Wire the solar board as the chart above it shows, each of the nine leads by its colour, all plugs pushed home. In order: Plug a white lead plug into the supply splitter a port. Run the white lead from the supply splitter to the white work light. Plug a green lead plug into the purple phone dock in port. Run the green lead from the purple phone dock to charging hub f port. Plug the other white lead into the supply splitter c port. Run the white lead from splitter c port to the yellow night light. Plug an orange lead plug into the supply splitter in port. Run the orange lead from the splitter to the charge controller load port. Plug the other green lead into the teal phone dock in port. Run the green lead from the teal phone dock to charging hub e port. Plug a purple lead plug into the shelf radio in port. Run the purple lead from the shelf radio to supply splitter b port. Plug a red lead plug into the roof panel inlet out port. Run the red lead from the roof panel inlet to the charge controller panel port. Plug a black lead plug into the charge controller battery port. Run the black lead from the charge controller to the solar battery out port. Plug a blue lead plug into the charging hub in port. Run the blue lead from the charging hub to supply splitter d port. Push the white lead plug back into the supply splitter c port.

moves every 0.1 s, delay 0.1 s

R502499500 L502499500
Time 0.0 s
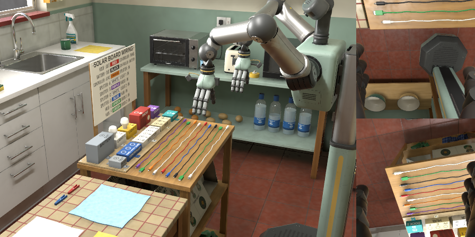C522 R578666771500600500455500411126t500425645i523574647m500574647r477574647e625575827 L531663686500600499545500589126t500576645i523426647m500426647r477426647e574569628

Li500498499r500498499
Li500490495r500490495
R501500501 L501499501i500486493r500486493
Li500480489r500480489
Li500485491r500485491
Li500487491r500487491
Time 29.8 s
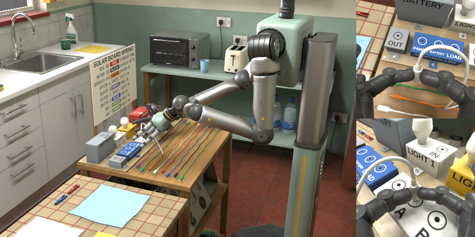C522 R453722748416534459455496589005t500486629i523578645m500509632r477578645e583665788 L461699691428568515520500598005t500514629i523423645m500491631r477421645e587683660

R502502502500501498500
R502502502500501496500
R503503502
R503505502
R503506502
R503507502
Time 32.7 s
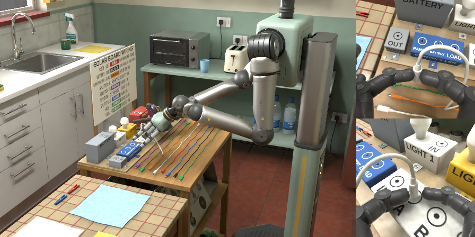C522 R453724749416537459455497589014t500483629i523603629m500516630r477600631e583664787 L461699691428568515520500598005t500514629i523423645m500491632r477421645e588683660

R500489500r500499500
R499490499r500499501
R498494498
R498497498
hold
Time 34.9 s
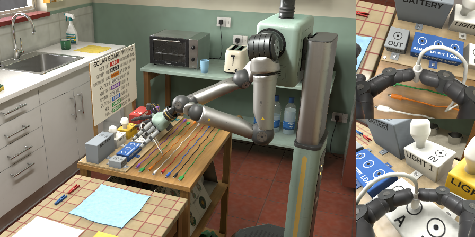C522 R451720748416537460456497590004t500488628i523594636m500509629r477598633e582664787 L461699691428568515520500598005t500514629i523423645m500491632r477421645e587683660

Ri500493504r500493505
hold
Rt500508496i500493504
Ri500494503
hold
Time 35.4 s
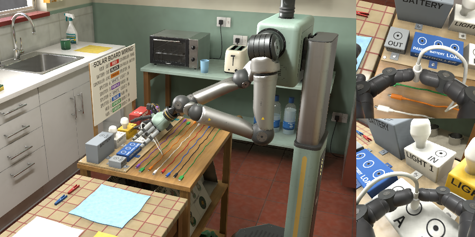C522 R451720748416536460456497590004t500488628i523583643m500510629r477587641e581663787 L461699691428568515520500598005t500514629i523423645m500491632r477421645e587683660

hold
R504507498
R505507497
R506509497
R506510499
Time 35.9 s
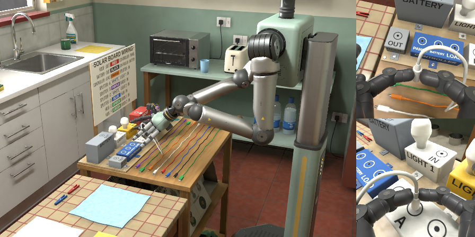C522 R451720747416536460456497590004t500488628i523578645m500510629r477587641e581663786 L461699691428568515520500598005t500514629i523423645m500491632r477421645e587683660

R506512499
R506513500
R505512500
R506513501
R507513501
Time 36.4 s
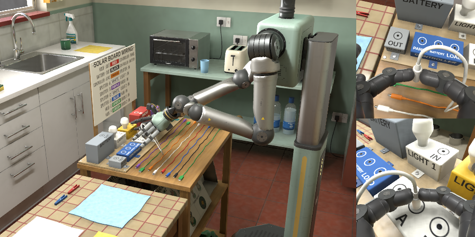C522 R452721747416536459455497589004t500488628i523578645m500510629r477587641e581663786 L462699691428568515520500598005t500514629i523423645m500491632r477421645e587683660

hold
hold
R504506501
R502501501m500486493r500502498e499499504
R501501501t500505497i500506497m500490495r500504497
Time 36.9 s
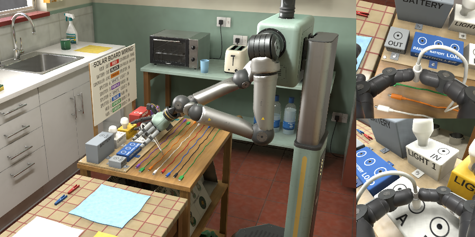C522 R452721747416536459455497589004t500488628i523578645m500510629r477587641e581663786 L462699691428568515520500598005t500514629i523423645m500491632r477421645e587683660

R502501501t500498500i500516491m500500499r500508494
Rt500494501i500517490m500506501r500516488
R503502500500500500500t500494501i500513491m500507502
R502501500t500494501i500512491m500507502
Rt500497501m500504501r500506494
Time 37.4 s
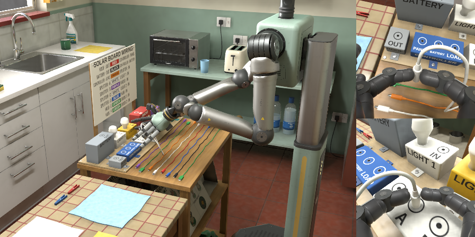C522 R452722747417537460455497589014t500483629i523595635m500515630r477599633e581663787 L461699691428568515520500598005t500514629i523423645m500491632r477421645e587683660

Rm500501500
R503498501r500502498
R509497504t500496500m500503500r500504496
R515495507t500493500m500507500r500504496
R520493510502500497500t500490501m500510500
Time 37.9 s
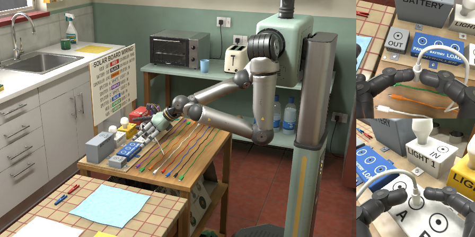C522 R454721748417537460455497589020t500480629i523603629m500518631r477600632e583664788 L461699691428568515520500598005t500514629i523423645m500491632r477421645e588683660

R523490511503500493500t500490500m500510500r500504496
R524485511504500491500t500493500r500504496
R523482511506500491500
R524482509508499493500m500501500e512499523
R525482506510497496500e511498522
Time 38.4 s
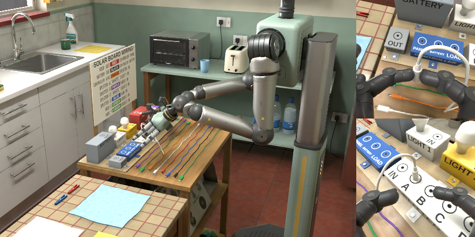C522 R466715754422552464455496589041t500470629i523603629m500529631r477599632e595670799 L461699691428568515520500598005t500514629i523423645m500491632r477421645e588683660

R525484503514496499500
R525487500516496501500
R525490500517496503500
R526492500517495503500
R525494501517495501500
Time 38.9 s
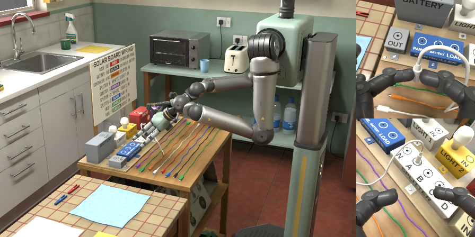C522 R479708755424560475450471581042t500469629i523603629m500529631r477599632e603670810 L461699691428568515520500598005t500514629i523423645m500491632r477421645e588683660

R526494501518496501500
R525494501517496501500e504494515
R525496500517496500500e501493515
R525496501517496499500e500492513
R526497501517496498500
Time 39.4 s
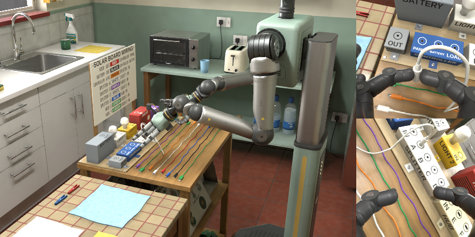C522 R493706756425565489444446563042t500469629i523603629m500529631r477599632e607667818 L461699691428568515520500598005t500514629i523423645m500491632r477421645e587684660

R525497501517496498500
R525499501517496497500
R524499501517496496500
R524499501517495495500t500503500m500498500r500503497
R524499501516495494500t500507500m500495500
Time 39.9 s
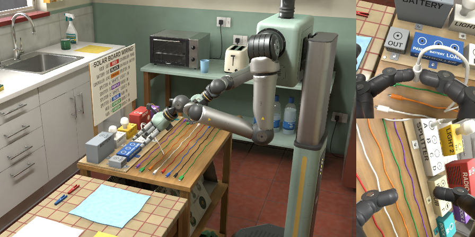C522 R506705757429570506436433538042t500469629i523603629m500529631r477599632e604662824 L461699691428568515520500598005t500514629i523423645m500491632r477421645e587683660

R523499501515495493500m500495500
R523500502515495492500m500495500
R521500502515495492500m500496500
R519500502514495491500t500502500
R518500502514494490500t500500499i500499501m500496498r500503497
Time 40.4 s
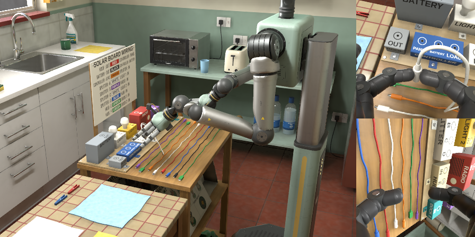C522 R518705759438576520425435511029t500475629i523603629m500523631r477599633e603662823 L461699691428568515520500598005t500514629i523423645m500491632r477421645e587683660

R517502502513494489500t500499500i500499500m500499500r500504496
R514501502512494489500t500500499m500498499
R510501502509496491500t500501500i500501499m500501501r500502498
R507501502506497493500i500504496
R504500501504498496500i500504496
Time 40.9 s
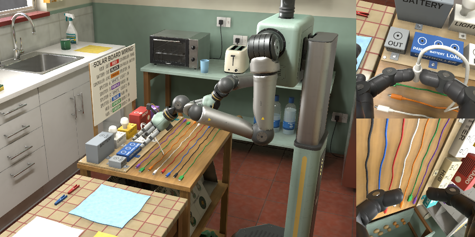C522 R526706760450581531414450491027t500476629i523599632m500521630r477597634e608670814 L461699691428568515520500598005t500514629i523423645m500491632r477421645e587683660

Ri500504496r500502498
Ri500502498r500503497
hold
B500499499
Rr500505496 B501497492
B505492479
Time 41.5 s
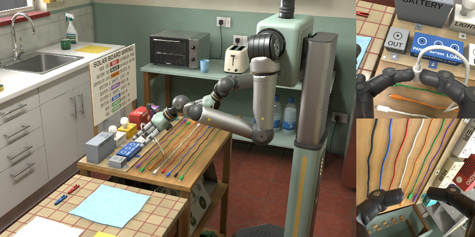C522 R526706760452582532412453489027t500476629i523599632m500521631r477595636e608671812 L461699691428568515521500598005t500514629i523423645m500491632r477421645e587683660

Ri500503498 B508486465
Rr500504496 B511481451
Ri500504496r500504497 B513477440
Lm500511493 B515474434
B515473431
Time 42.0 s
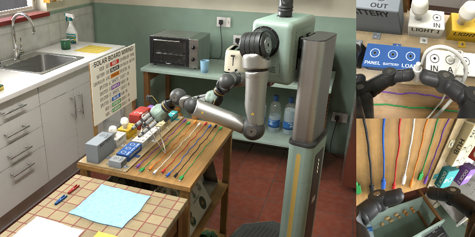C522 R534706784457582539412453502027t500476629i523601631m500521631r477599632e623671823 L459699726432568526535500594005t500514629i523423645m500491632r477421645e579683676

Ri500501499 B515473429
B514474432
B513476438
R501499499 B512479446
B509485459
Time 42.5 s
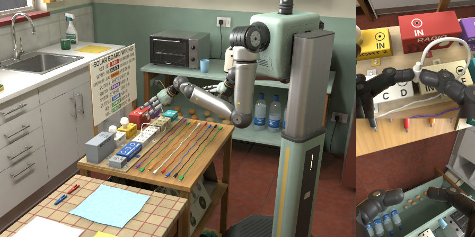C522 R555706822469582549415453525027t500476629i523603629m500521631r477603629e651671837 L468699785440568542558500582005t500514629i523423645m500491632r477421645e571683706

B506490472
B503495488
hold
hold
hold
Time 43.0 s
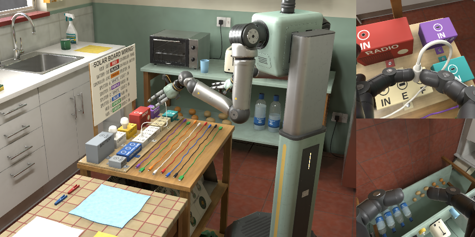C522 R565706834473582551418453532027t500476629i523603629m500521631r477603629e662671840 L475699805444568547565500576005t500514629i523423645m500491632r477421645e570683716

hold
hold
hold
hold
hold
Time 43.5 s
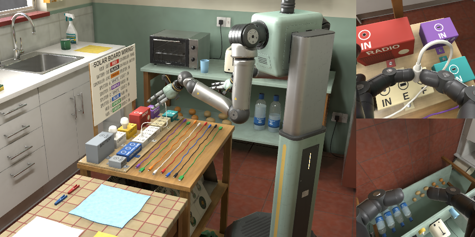C522 R565706834473582551418453532027t500476629i523603629m500521631r477603629e661671840 L475699804444568548565500576005t500514629i523423645m500491632r477421645e570683716

L494494491500495499500
L486490482499490498500
L479489475499486499500
L474490470499484499500
L471492467499484499500e469493481
